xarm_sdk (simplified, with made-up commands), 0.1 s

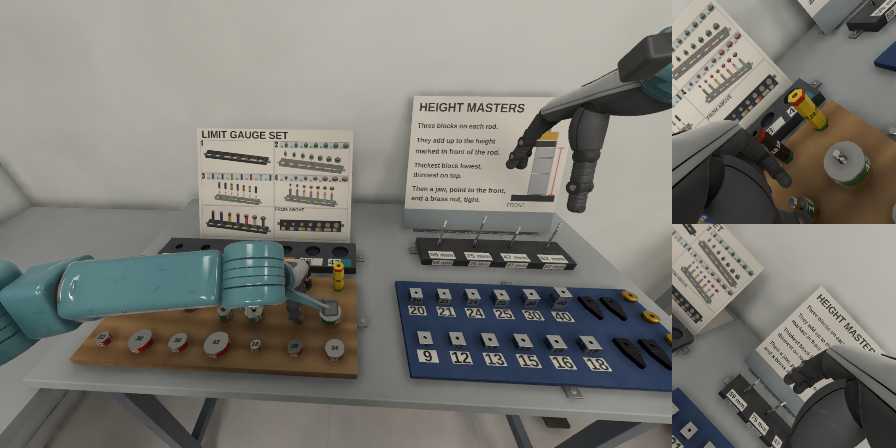R 480 -291 303, 0 0 -100, 100 0 0, 96, tips 15 -12 123, 21 106 124, 4 106 125. L 488 52 44, 0 0 -100, -100 10 0, 16, tips 15 -26 125, 15 -70 126, 6 -43 74. Base. Camera 174 -4 463, 81 -4 -59, -5 -100 0
right.set_servo_cartesian([480.3, -291.2, 303.0, 179.8, -0.1, 90.0])
right.set_gripper_position(850)
right.move_thumb(15.0, -12.0, 123.1)
right.move_index(21.2, 105.6, 124.3)
right.move_middle(4.0, 106.3, 125.3)
left.set_servo_cartesian([488.3, 52.0, 44.3, 180.0, -0.2, -95.5])
left.set_gripper_position(141)
left.move_thumb(15.1, -25.7, 124.8)
left.move_index(15.3, -70.0, 125.5)
left.move_middle(6.0, -43.2, 74.2)
base.move(0.0, 0.0, 0.0)

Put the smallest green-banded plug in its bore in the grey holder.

right.set_servo_cartesian([480.3, -291.3, 303.1, 179.8, -0.1, 90.0])
left.set_servo_cartesian([488.3, 51.9, 32.0, 180.0, -0.3, -95.5])
left.set_gripper_position(81)
left.move_thumb(15.1, -31.0, 124.8)
left.move_index(15.3, -65.1, 125.5)
left.move_middle(5.9, -44.1, 74.1)
base.move(-0.2, 0.1, 0.0)
